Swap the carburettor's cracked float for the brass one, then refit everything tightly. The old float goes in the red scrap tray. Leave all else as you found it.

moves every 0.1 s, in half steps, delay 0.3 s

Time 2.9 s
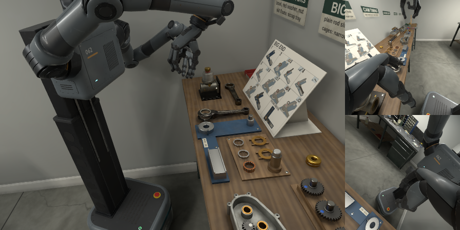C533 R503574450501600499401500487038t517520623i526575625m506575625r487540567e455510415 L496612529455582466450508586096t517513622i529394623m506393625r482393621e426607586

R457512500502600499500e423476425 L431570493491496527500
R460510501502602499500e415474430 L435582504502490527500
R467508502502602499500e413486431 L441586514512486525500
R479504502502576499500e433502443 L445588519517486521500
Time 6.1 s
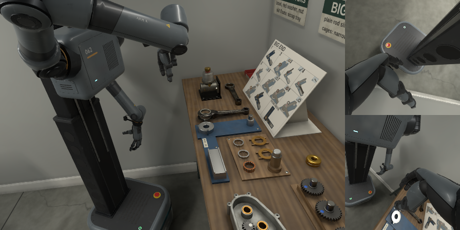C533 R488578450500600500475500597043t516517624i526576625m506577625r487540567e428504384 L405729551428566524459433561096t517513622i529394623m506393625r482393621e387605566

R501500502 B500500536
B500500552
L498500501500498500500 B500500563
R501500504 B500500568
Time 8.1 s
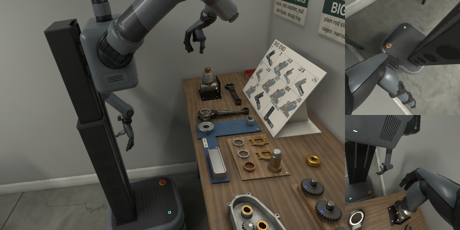C533 R521578513500600500424500565043t517517624i526576625m506577625r487540567e505504422 L394729548428566478430433526096t517513622i529394623m506393625r482393621e369605551

B536502548
B526501535
R494496496 L497500499 B515501518
L497500499
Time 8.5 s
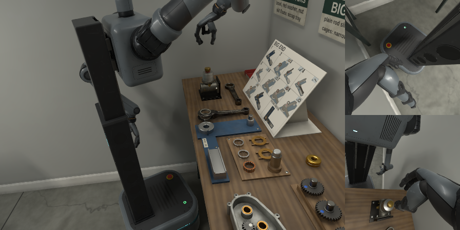C533 R534579539500600500413500549043t516517624i526576625m506577625r487540567e538504447 L403729548434566464427433512096t517513622i529394623m506393625r482393621e379605546

R495496493502502499500
hold
R499500498
hold
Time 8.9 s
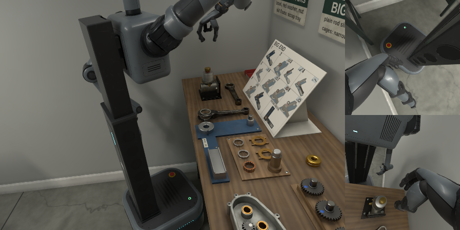C533 R537578546500600500410500544043t517517624i526576625m506577625r487540567e548504457 L406729549436566461426433508096t517513622i529394623m506393625r482393621e383605545

hold
hold
hold
hold
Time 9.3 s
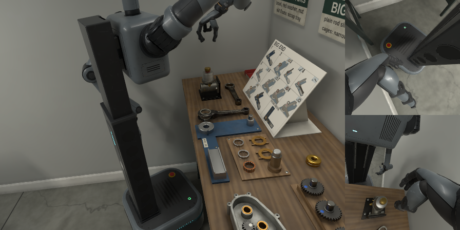C533 R537578545500600500411500545043t517517624i526576625m506577625r487540567e547504456 L406729549436566461426433508096t517513622i529394623m506393625r482393621e382605545

hold
R501502502 L500502500
R500512500e500512500 L500512500e500512500
R500528500e500528500 L500528500e500528500
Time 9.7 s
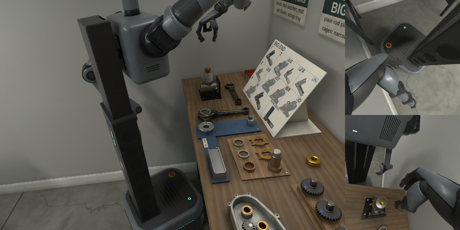C533 R537578545500600500411500545043t517517624i526576625m506577625r487540567e548504456 L406729549436566461426433508096t517513622i529394623m506393625r482393621e382605545

R499542498e500540500 L500542500e501542502
R500552500e503546501 L500550500e505548502
R500550500e503546501 L500550500e505548502
R500542500e500542500 L502542499e500542500
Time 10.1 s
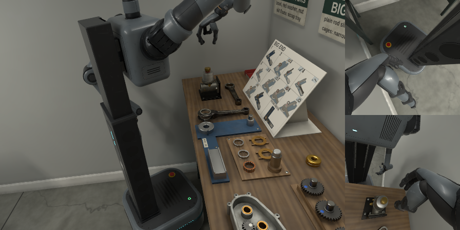C533 R537582546500600500411500545043t517517624i526576625m506577625r487540567e548507457 L406733549436566461426433508096t517513622i529394623m506393625r482393621e383608545

R500540500e500542500 L500540500e500540500
R500540500e500540500 L498540501e500540500
R500540500e500540500 L500542500e500540500
R500538500e500540500 L500540500e499540498
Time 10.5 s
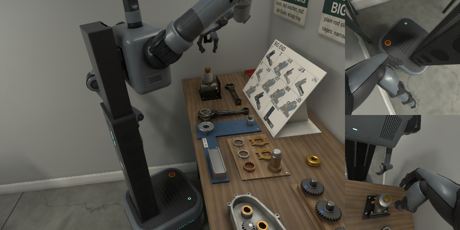C533 R537593546500600500411500545043t517517624i526576625m506577625r487540567e548516457 L406743549436566461426433508096t517513622i529394623m506393625r482393621e383618545

R500532500e497538499 L500532500e495536498
R500520500e495530498 L500520500e492526495
Le495510498
hold
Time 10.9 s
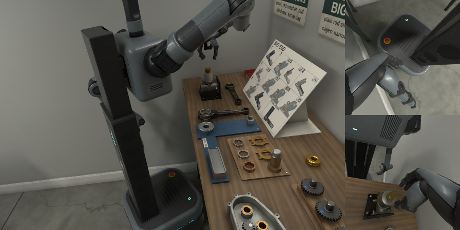C533 R537602545500600500411500545043t517517624i526576625m506577625r487540567e548525457 L406752549436566461426433508096t517513622i529394623m506393625r482393621e384626545

hold
hold
hold
hold
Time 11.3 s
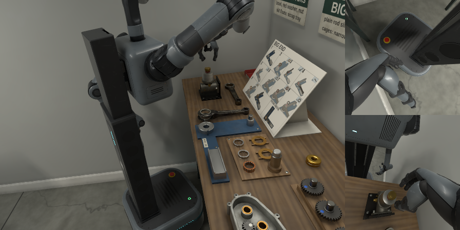C533 R537603546500600500411500545043t517517624i526576625m506577625r487540567e547529456 L406754549436566461426433508096t517513622i529394623m506393625r482393621e382629545

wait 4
R493514494
R487528488
R489542489
R496546495
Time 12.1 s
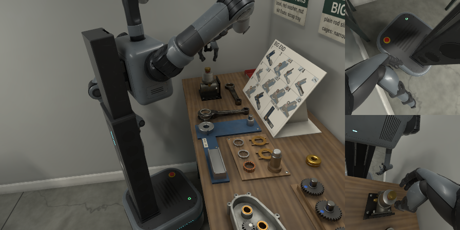C533 R537603546500600500411500545043t517517624i526576625m506577625r487540567e548529457 L406754549436566461426433508096t517513622i529394623m506393625r482393621e383630545

R497540499
R500528500
hold
R500504500
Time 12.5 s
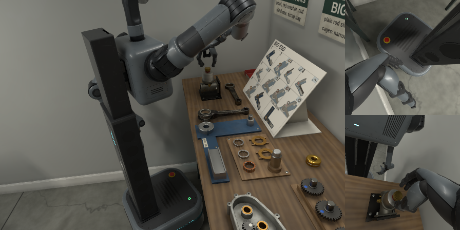C533 R535611544500600500411500545043t517517624i526576625m506577625r487540567e549531456 L406754549436566461426433508096t517513622i529394623m506393625r482393621e383630545

hold
R500500500
hold
hold
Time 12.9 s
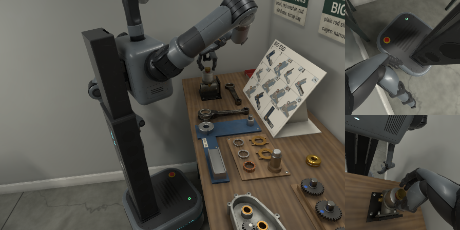C533 R535615544500600500411500545043t517517624i526576625m506577625r487540567e550533457 L406754549436566461426433508096t517513622i529394623m506393625r482393621e383630545

hold
Rt500507500i499494500m500494500
R501500502t500512500i499489500m500488500
Rt500512500i499488500m500487500
Rt501505499i500498499m500497499r500500499
Rt502517495i499493498m500494497r500500497
Rt504531488i499486495m500488493
